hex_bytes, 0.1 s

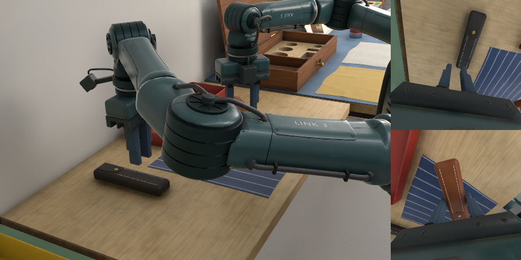R 90 444 1035, 0 100 -2, 96 1 28, 45. L -115 420 791, 0 100 -1, 49 1 87, 22. Base. Camera 513, -2 43 90, 100 4 0

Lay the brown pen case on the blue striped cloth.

76376780E7FE7F09E0AF2800800800800800800CD9800800800
